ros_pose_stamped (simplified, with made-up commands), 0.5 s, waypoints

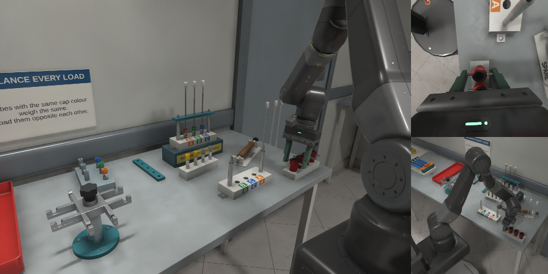R 443 -188 57, -3 16 -99, 97 23 1, 57. Camera -81 495 443, 80 -49 -36, -51 -86 3
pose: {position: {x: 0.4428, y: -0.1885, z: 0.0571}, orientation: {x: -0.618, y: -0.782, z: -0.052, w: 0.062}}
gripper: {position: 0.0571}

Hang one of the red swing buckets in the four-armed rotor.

pose: {position: {x: 0.4402, y: -0.1799, z: 0.1147}, orientation: {x: -0.619, y: -0.782, z: -0.051, w: 0.062}}
gripper: {position: 0.0474}
